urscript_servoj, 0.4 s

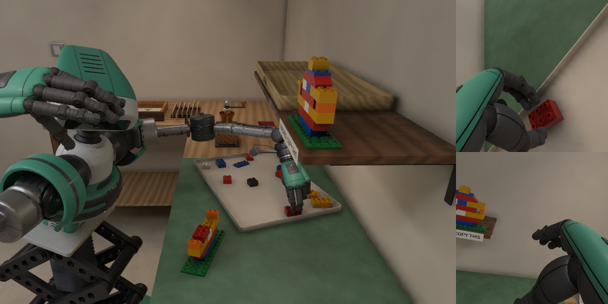R joints 12 92 75 91 105 -82 23, 404 -441 464, 58 42 -70, 80 -12 59, 96, tips 15 -12 123, 21 106 124, 4 106 125, -13 107 122, -28 104 102. L joints 108 30 -84 59 108 -64 -49, 709 121 39, 16 6 -99, -33 94 0, 32, tips 15 -24 124, 24 -71 125, 6 -71 125, -10 -40 66, -21 -39 59. Torso joints 133. Base. Camera 683 -865 621, -17 91 -39, 98 19 1
servoj([0.2089, 1.6064, 1.3010, 1.5954, 1.8365, -1.4348, 0.3940]) # right
rq_move(0) # right
set_thumb([0.015, -0.012, 0.123]) # right
set_index([0.021, 0.106, 0.124]) # right
set_middle([0.004, 0.106, 0.125]) # right
set_ring([-0.013, 0.107, 0.122]) # right
set_little([-0.028, 0.104, 0.102]) # right
servoj([1.8863, 0.5262, -1.4719, 1.0240, 1.8789, -1.1121, -0.8562]) # left
rq_move(169) # left
set_thumb([0.015, -0.024, 0.124]) # left
set_index([0.024, -0.071, 0.125]) # left
set_middle([0.006, -0.071, 0.125]) # left
set_ring([-0.010, -0.040, 0.066]) # left
set_little([-0.021, -0.039, 0.059]) # left
set_torso([0.133])
set_base([0.000, 0.000, 0.0000])

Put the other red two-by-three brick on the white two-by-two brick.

servoj([0.2088, 1.6061, 1.3009, 1.5958, 1.8361, -1.4342, 0.3930]) # right
servoj([1.8638, 0.5206, -1.4704, 1.0139, 1.8728, -1.1058, -0.8754]) # left
rq_move(165) # left
set_thumb([0.015, -0.023, 0.124]) # left
set_index([0.024, -0.071, 0.126]) # left
set_middle([0.006, -0.071, 0.126]) # left
set_little([-0.022, -0.039, 0.059]) # left
set_base([0.000, 0.000, 0.0003])
